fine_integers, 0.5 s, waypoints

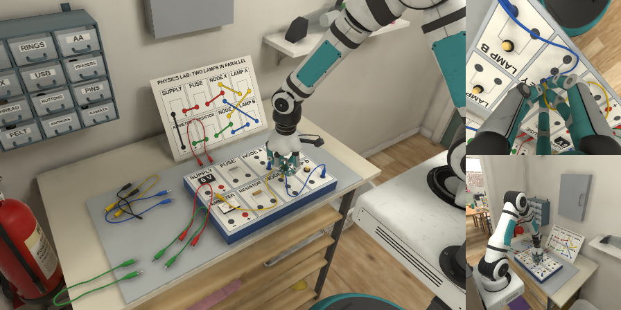R 471 155 104, -1 -5 -100, 17 98 -5, 1, tips 0 -10 147, 23 -8 146, 7 6 146, -3 6 145, -11 -4 148. Base. Camera -129 710 811, 66 -41 -63, -52 -85 1
47121,15458,10422,-2615,-31258,785,74,0,-954,14680,2306,-787,14618,704,604,14649,-278,563,14500,-1148,-388,14806,0,0,0

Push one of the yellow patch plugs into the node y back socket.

47077,15411,11442,-2607,-31268,757,0,0,386,14018,2314,-800,14615,-685,29,14036,-511,144,14545,-601,-209,14544,6,-10,0
